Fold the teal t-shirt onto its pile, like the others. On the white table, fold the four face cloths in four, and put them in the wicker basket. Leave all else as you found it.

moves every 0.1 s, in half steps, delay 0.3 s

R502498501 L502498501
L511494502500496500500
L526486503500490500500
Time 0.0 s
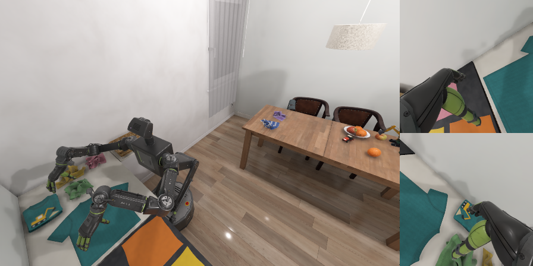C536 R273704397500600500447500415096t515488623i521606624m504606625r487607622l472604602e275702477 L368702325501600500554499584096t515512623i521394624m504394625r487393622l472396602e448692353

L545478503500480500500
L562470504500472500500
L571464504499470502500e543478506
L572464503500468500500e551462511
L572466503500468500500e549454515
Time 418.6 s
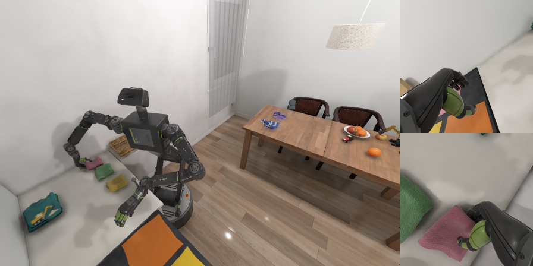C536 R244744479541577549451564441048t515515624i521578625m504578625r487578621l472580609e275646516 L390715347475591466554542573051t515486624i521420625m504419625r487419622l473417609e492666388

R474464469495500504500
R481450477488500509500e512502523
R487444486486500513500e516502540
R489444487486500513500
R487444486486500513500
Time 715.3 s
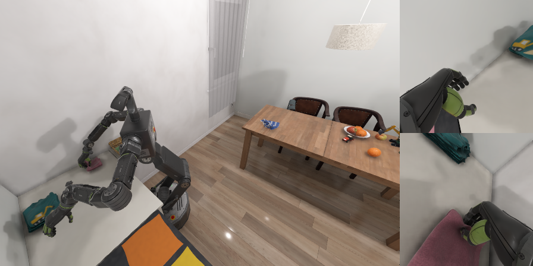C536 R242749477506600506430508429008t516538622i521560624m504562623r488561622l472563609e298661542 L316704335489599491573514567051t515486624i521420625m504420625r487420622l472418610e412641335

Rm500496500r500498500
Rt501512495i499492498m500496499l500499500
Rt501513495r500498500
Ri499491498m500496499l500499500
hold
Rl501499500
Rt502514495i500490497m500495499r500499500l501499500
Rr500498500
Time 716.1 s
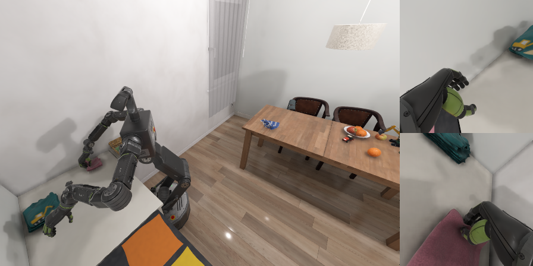C536 R242749478506600506430508429007t515539622i520560624m504561624r488558622l472560609e298661543 L316704335489599491573514567051t515486624i521420625m504420625r487420622l472418610e412641336

R504500505l500499500
R504494505t502515494l500498500
R505488507i500490497
R505480507
R509472508502500497500m500495498
R513466510506502494500i499490497r500499500
R517454514509502492500t501516494
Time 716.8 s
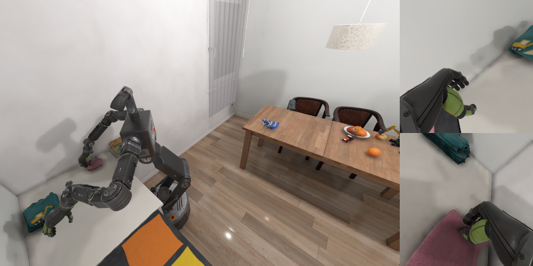C536 R243748478506600506430508430006t516539622i521560625m504560625r488556622l473557609e298660544 L316704335489599491573514566051t515486624i521420625m504420625r487420622l472418610e412641336

R520442517511502488500i499490497e500454512
R525434517509504489500m501495498r500499500
R525434517505508491500i500489496l500499500
R524436519503510495500t502517493r500499500
R524434519502510497500
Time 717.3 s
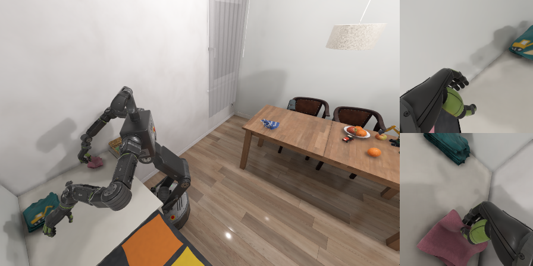C536 R247736482513598513429518432006t516539623i521559625m504559625r488556622l473557609e298653547 L316704335489599491573514567051t515486624i521420625m504420625r487420622l472418610e412641336

R524434519501512498500
R522434518501512498500e515456525
R524436519501510498500
R523438516502510497500
R520448514502508497500m500494498
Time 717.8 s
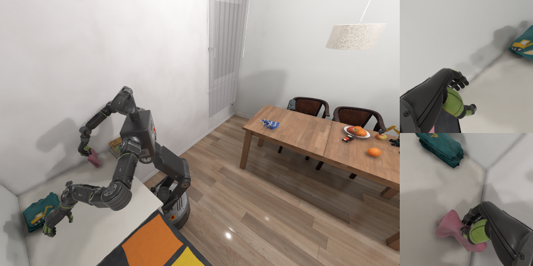C536 R253719486517598514424522439006t516538623i522559625m504559625r488555622l473556609e301642555 L316704335489599491573514566051t515486624i521420625m504420625r487420622l472418610e412641336

R515462511501506498500
R508480507
Rr500499499
hold
R502498501
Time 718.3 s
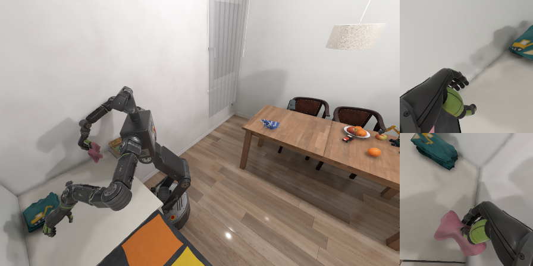C536 R258706489520597513420524445006t515538623i522559625m504559625r488555622l473556609e305634561 L316704335489599491573514567051t515486624i521420625m504420625r487420622l472418610e412641336

hold
hold
hold
hold
hold
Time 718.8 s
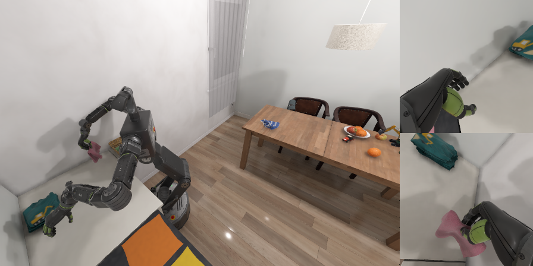C536 R258706489520597513420524445006t515538623i522559625m504559625r488554621l473556609e305634561 L316704335489599491573514567051t515486624i521420625m504420625r487420622l472418610e412641336

hold
hold
hold
hold
hold
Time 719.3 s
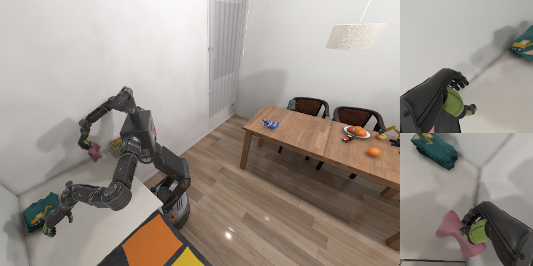C536 R258706489520597513420524445006t515538623i522559625m504559625r488554621l473556609e305634561 L316704335489599491573514567051t515486624i521420625m504420625r487420622l472418610e412641336

hold
hold
hold
hold
hold
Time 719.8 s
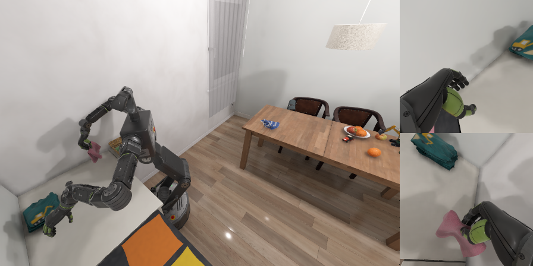C536 R258706489520597513420524445006t515538623i522559625m504559625r488554621l473556609e305634561 L316704335489599491573514567051t515486624i521420625m504420625r487420622l472418610e412641336

hold
hold
hold
hold
hold
